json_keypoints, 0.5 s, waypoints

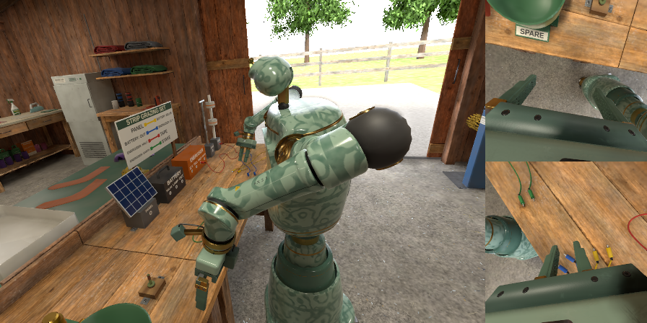R 256 -441 113, 29 39 -87, 78 -63 -2, 28. L 316 456 198, 23 -8 -97, -30 -95 1, 110. Base. Camera 203 870 669, 4 -92 -40, -100 0 -9
{"right": {"points": [220.9, -487.7, 218.1, 237.4, -425.8, 113.8, 275.1, -456.1, 113.0]}, "left": {"points": [288.5, 465.4, 314.2, 297.0, 393.5, 198.5, 336.0, 517.6, 197.4]}, "base": [0.0, 0.0, 0.000]}

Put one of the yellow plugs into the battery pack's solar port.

{"right": {"points": [258.2, -565.8, 198.4, 274.0, -503.7, 94.1, 311.9, -533.7, 93.2]}, "left": {"points": [288.4, 465.2, 314.3, 297.0, 393.3, 198.6, 335.9, 517.4, 197.5]}, "base": [0.1, 0.2, 0.000]}
